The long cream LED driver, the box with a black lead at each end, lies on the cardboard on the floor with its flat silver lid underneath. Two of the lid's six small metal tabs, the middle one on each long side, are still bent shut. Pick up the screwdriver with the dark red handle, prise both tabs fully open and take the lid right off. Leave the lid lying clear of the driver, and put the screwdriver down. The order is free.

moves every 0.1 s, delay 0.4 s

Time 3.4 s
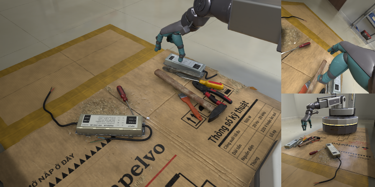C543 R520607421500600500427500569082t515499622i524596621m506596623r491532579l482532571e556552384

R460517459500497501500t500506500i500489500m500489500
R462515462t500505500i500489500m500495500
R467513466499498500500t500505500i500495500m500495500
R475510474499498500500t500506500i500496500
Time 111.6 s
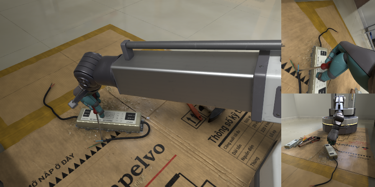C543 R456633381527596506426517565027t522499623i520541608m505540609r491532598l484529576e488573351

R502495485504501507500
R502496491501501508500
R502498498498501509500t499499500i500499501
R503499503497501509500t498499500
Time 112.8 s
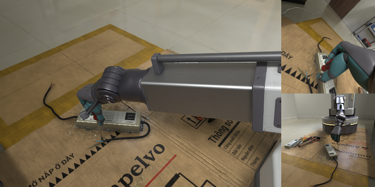C543 R457629372496600509428491569028t519497623i520540610m505540609r491533599l484529576e503573341

R500504499
R500506499
R501507499i500499500
R501505499
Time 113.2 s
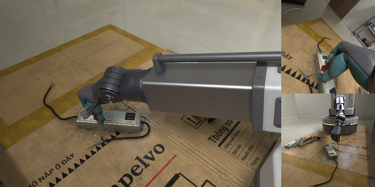C543 R457629372496600509428491569029t518497623i520540611m505540609r491533599l484529576e503574341

Rt499500500
hold
hold
Rt498503499i499494494m500494492r501495491l500499494
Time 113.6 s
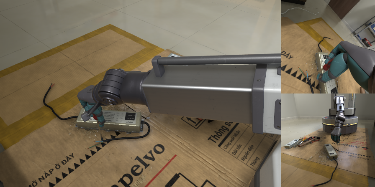C543 R457631372496600509428491569029t518497623i520540611m505540609r491533599l484529576e503575341

Rt497516499i499493493r501494491
Rt497525501m501493491r501495491l500499494
R500502500t499523501m502494491r500498493l500500495
Rt501525498m502494490r500499494l500501495
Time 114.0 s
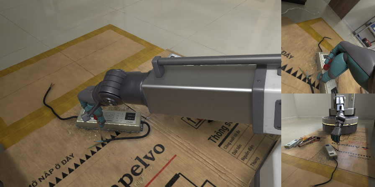C543 R457631372496600509428491569028t517497623i520540611m505540609r491533599l484529576e503575341

Rt501531496m502493490l499501496
Rt501539493m501492489r500500498l499501497
Rt501540491i499496497m500490488
hold
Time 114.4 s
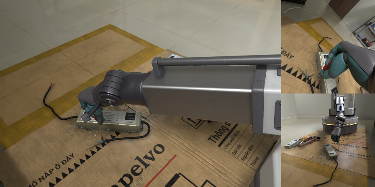C543 R457631372497600509428491569010t514510624i519535606m506535602r492527587l484528568e503575341

hold
R501496504
R502490507501502501500
R503489508501507501500
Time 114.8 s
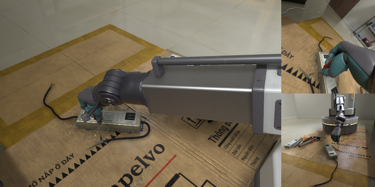C543 R457631372497600509428492569008t514514625i520537607m505537603r492527584l483529564e502575341

R505493508501512501500
R507497509501516501500
R508499510501519501500
R508499510501520500500
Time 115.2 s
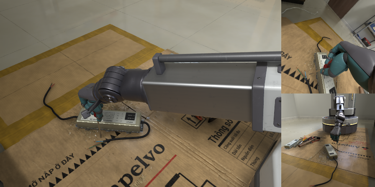C543 R458628374497599509431491572008t514515625i520538608m505537603r492527584l483529564e503573342

R508499509501520500500
R508499508501519501500
R508500508501517501500
R505500506501512500500
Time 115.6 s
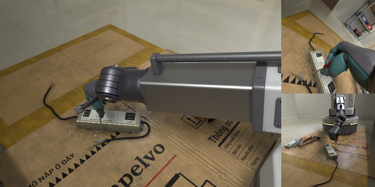C543 R461627378498599511451489587008t514515625i520538608m505537603r492527584l483529564e500573340

R503500503501508500500
hold
R501500501
hold
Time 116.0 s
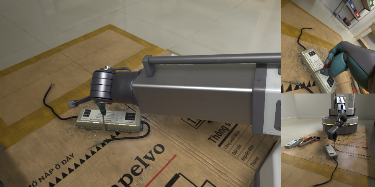C543 R464627381500599513473487596008t514515625i520538608m505537603r492527584l483529564e497573339

R500500500
R500500500499501499500
R500501502498502499500
R500502504496504498500
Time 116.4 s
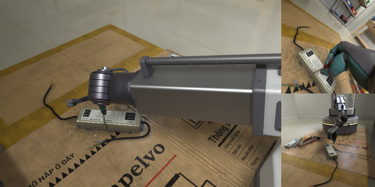C543 R465627382500599514477487596008t514515625i520538608m505537603r492527584l483529564e496574339

R501503506495506498500
R502503506495507498500
R502503506495506498500
R502502505496504498500
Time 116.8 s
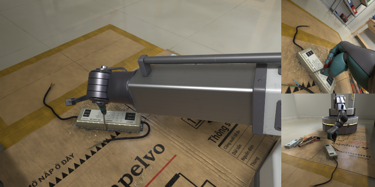C543 R465628382502599511479490597008t514515625i520538608m505537603r492527584l483529564e495573341

R501501503498502499500
hold
hold
R501504500
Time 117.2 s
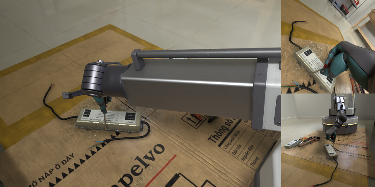C543 R465629384505600504487497599008t514515625i520537608m505537603r492527584l483529564e492572345

R501507501
R501509501
R501511501
R501511501
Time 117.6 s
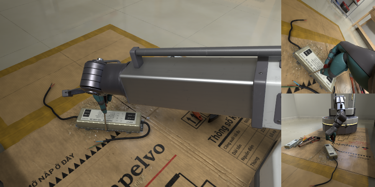C543 R466629384505600503488498599008t514515625i520537608m505537603r492527584l483529564e492573345

hold
hold
R500500500t504538491m500498498
R500496499m500496497
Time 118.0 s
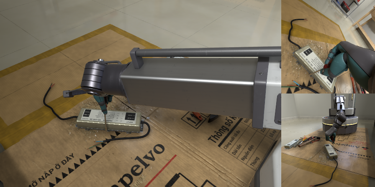C543 R466630384505600502488499599008t514514625i520537607m505537602r492527584l483529564e492573346

R500494499504500500500t502538491m501493495
R500494499505500500500t501537491i499494495m501490492
R500498498505500499500t500537490m501490490
R500503499504500500500t499537490m501489488
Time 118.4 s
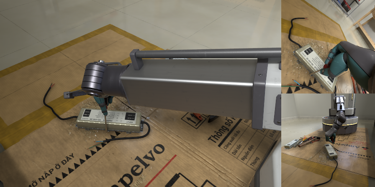C543 R466631384506600501488499599008t515515625i520538608m505537604r492527584l483529564e492574346

R500507500503500500500
R500508500503500500500
R500506501
R501505501
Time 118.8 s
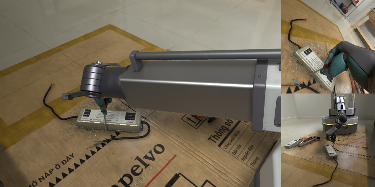C543 R466630383506600506488495599008t515515625i520538608m505537604r492527584l483529564e491574343

hold
hold
R500501502501500500500
R500497502500500500500
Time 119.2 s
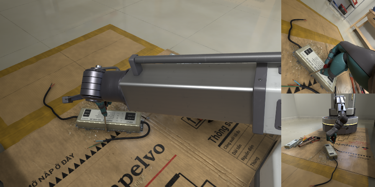C543 R466631383506600507488494599008t514514625i520538607m506536604r492527584l483529564e491575343

R500494502499500500500
R500492502
R500494500502500500500
R500497497505500500500
hold
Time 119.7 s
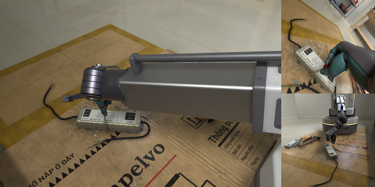C543 R466630383506600505488496599008t514514625i520538608m505536604r492527584l483529564e491574344

hold
hold
R500500501
R501500502
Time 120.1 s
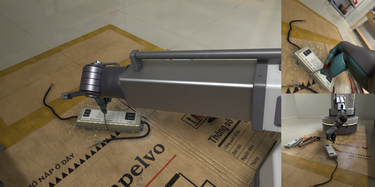C543 R466628383506599509488492599008t514515625i520538608m505537604r492527584l483529564e491573342

R501501501
R500502501
R500503501
R500504500
R501505500502500500500
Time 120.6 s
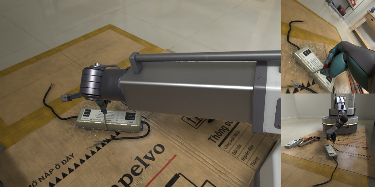C543 R466629383506599509488492599008t514515625i520538608m506536604r492527584l483529564e492573342

R501506500
R501508500502500500500
R500510501502500500500
hold
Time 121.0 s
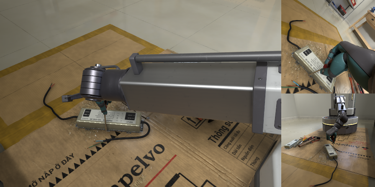C543 R466629383506599509488492599008t514515625i520538608m506536604r492527584l483529564e492574342

R501510501
hold
hold
R501511501
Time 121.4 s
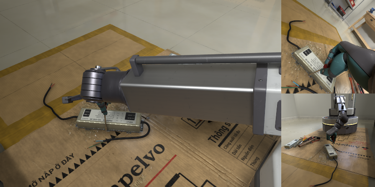C543 R466630383506599510488491599008t514514625i520537607m506536604r492527584l483529564e492575342

R501511501501500500500
R501512501
R501512502500500500500t504537491m500498497
Rt503537491m500496495
R501512502500500500500m500494493
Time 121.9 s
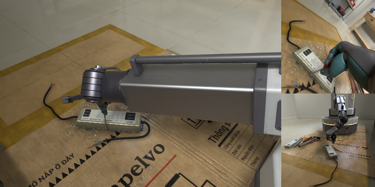C543 R466630383506599509488491599008t514514625i520537607m506536604r492527584l483529564e492575342

Rt502537491m500492491
Rt501537491m500490489
Rm501490488
hold
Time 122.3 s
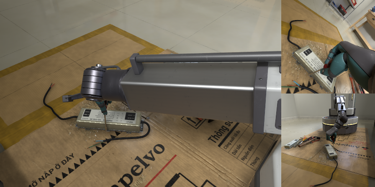C543 R466630383505600507488493599008t514515625i520538607m505537603r492527584l483529564e492575343

hold
R501511502500500500500
hold
R501512502499500500500
R501512503499499500500
R501512503498499500500t504537491m500497498
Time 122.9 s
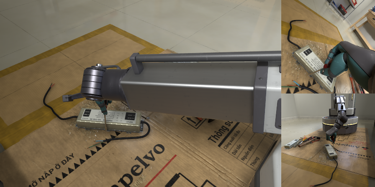C543 R466630383505600507488494599008t514515625i520538607m505537603r492527584l483529564e492575343

Rt503537491m500496496
Rt502537491m500494495
R502511503500500501500t500537491m501492493
Rm501491492
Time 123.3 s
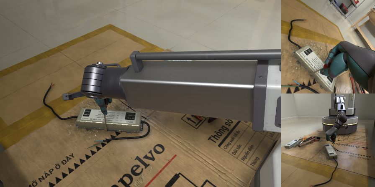C543 R466630384506600504487496599008t514515625i520537607m505536603r492527584l483529564e492574344

Rt498538491
R501512502
R501512502499500500500
R501512503498500500500
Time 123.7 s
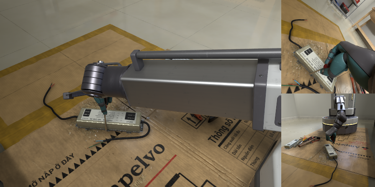C543 R466630384505600504487497599007t515514625i520537607m505536603r492527584l483529564e492574345

R502513504497500501500
R502513504497500501500
hold
hold
hold
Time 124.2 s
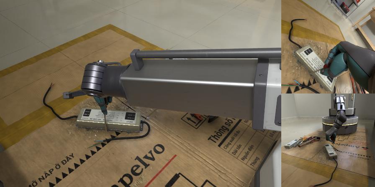C543 R466630384505600503487498599007t514514625i520537607m505536603r492527584l483529564e492574346

R501512500501500500500
R501511499505501500500
R501511498506501500500
R501510499505500500500
R501508499504500500500
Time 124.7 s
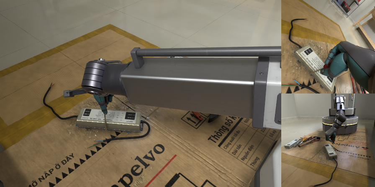C543 R466630384505600502487499599007t514514625i520537607m505536603r492527584l483529564e492574346

R501507500504500500500
R501507500
hold
hold
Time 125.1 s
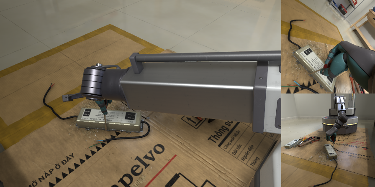C543 R466630383506600508488493599007t514514625i520537607m505536603r492527584l483529564e492575343

R501502501502500499500
R500497501
R500495501502497499500
R499495500502494500500
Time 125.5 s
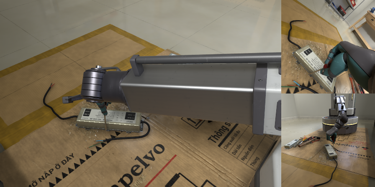C543 R466630383505599509488491599007t514514625i520537607m505536603r492527584l483529564e492575342

R498497499502490500500
R497498499502486500500
R497499498502483501500
R498499498502482501500
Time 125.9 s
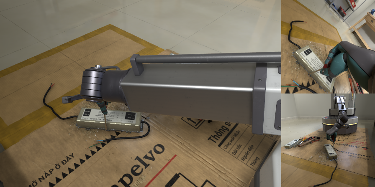C543 R466629383506599510484491598007t514515625i520538607m505536604r492527584l483529564e493574341

R498499497502482501500
R498499497501483501500
R498499497501484501500
R498499497501485501500
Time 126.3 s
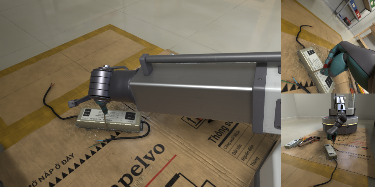C543 R464628382503599514463488592007t514515625i520538608m505536604r492527584l483529564e498574341

R499500498501489501500
R499500499501493501500
hold
hold
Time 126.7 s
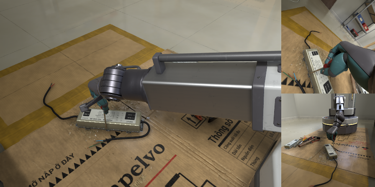C543 R463628381499599516443486581007t514515625i520538608m505537604r492527584l483529564e504574342

R500500500499500500500
hold
hold
R502501501498500500500
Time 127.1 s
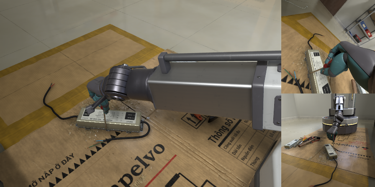C543 R463628381497599516438485577007t514515625i520538608m505537604r492527584l483529564e506574343

R504502501497500500500
R503502501
R501502501
R500503501
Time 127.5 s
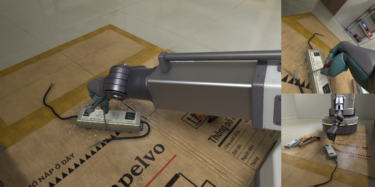C543 R463628381497599515438486577007t514515625i520538608m505537604r492527584l483529564e506574343

R500504500
R500504500
R500504500501499501500
R500503499502493502500
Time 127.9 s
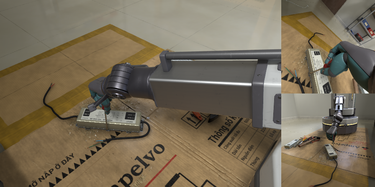C543 R464629381497599513438488577007t514515625i520538608m505537604r492527584l483529564e507574344

R500504497502487503500
R500505497502484504500
R500505497502484504500
R500505498501490503500
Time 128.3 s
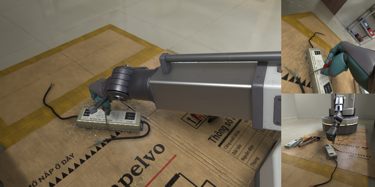C543 R464630381496599514435486575007t514515625i520538608m505537604r492527584l483529564e508576344

R499505500501496502500
R499505500
hold
R500505500500501501500
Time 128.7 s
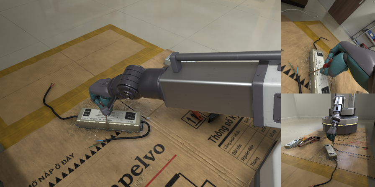C543 R464630380489598515422483561007t515516625i520539608m505536604r492527584l483529564e513577347

R499503502498509499500
R499500504497517497500
R500498504497520497500
R501495503498518499500
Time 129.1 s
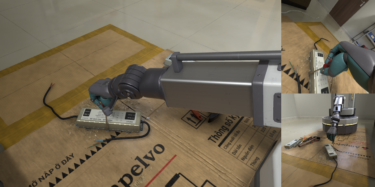C543 R463630380490598515422483560007t515516625i520539608m505536604r492527584l483529564e513577347

hold
R499498500500502500500
R498500499501494500500
R497501499501489500500
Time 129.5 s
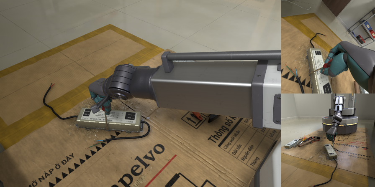C543 R464629381497599513439488578007t514516625i520539608m505536604r492527584l483529564e506574344

R499501499500492500500
hold
R500499500500499501500
hold
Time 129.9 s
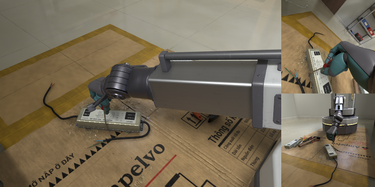C543 R463629381496599513435487575007t514516625i520539608m505536604r492527584l483529564e507574345

hold
Rt500518497m500497496
Rt500529495m500496493
Rt498529494m500494491
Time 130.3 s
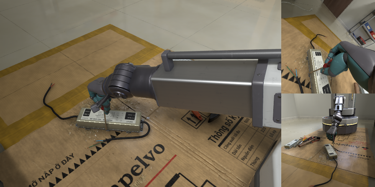C543 R463629381495599513432487572007t514516625i520539608m505536604r492527584l483529564e508574345

Rt496530494m500493489
Rt494529494m501491487
Rt493529494m501490487
hold
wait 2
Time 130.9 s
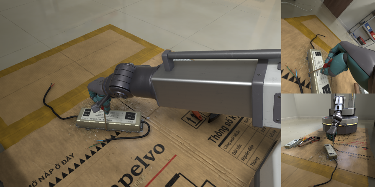C543 R463629381495599513432487573007t513516625i520539608m505537603r492527584l483529564e508575345

R501500500
hold
hold
hold
